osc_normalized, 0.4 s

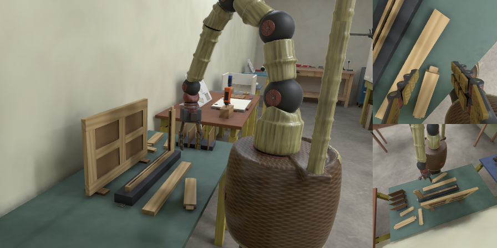R 336 -308 156, -3 8 -100, -95 -32 0, 65. Base. Camera 350 959 627, 1 -96 -28, -100 -2 4

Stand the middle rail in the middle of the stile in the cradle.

[-0.046, 0.271, -0.282, 0.545, 0.104, -0.390, 0.01, 0.000, 0.000, 0.000]
